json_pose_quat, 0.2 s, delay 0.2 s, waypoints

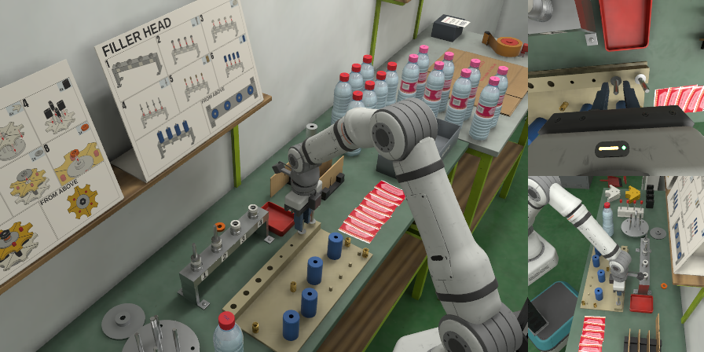R 217 -527 82, 0 0 -100, -79 -61 0, 25. Base. Camera 589 449 1084, -21 -75 -63, -96 27 -1
{"arm": {"position": [0.217, -0.527, 0.082], "rotation": [0.001, -0.897, 0.442, 0.000], "gripper": 0.025}, "base": [0.000, 0.000, 0.000]}

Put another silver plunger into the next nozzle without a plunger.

{"arm": {"gripper": 0.000}, "base": [0.001, 0.000, 0.000]}
